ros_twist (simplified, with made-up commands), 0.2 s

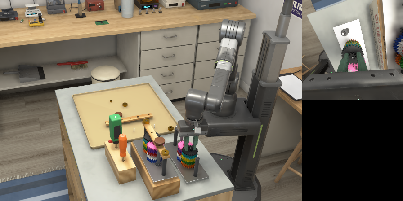R 332 496 110, 0 1 -100, 100 4 0, 21. Base. Camera 657 1629 1084, -12 -83 -55, -99 12 3

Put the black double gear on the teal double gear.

twist: {linear: {x: 0.000, y: 0.000, z: 0.000}, angular: {x: 0.00, y: 0.00, z: 0.00}}
gripper: {position: 0.036}
cmd_vel: {linear: {x: 0.000, y: 0.000}, angular: {z: 0.00}}
